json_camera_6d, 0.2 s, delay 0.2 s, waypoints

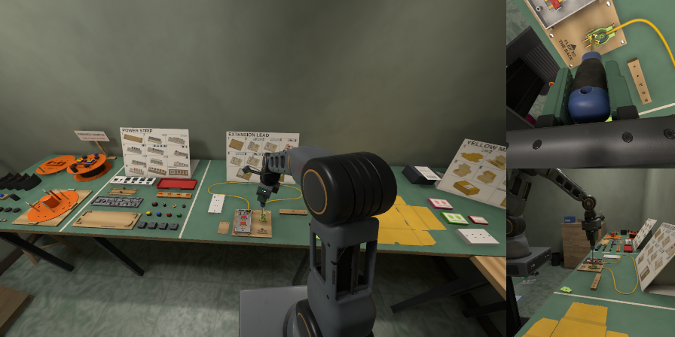R 43 115 710, -16 71 68, 33 -61 72, 31. Base. Camera 745, 0 -76 -66
{"arm": {"position": [0.043, 0.115, 0.710], "rotation": [-0.930, -0.338, 0.141, 0.332, -0.614, 0.716], "gripper": 0.031}, "base": [0.000, 0.000, 0.000]}

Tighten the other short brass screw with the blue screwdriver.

{"arm": {"position": [0.043, 0.112, 0.707], "rotation": [-0.887, 0.160, -0.434, -0.439, -0.587, 0.680], "gripper": 0.022}, "base": [0.000, 0.000, -0.001]}
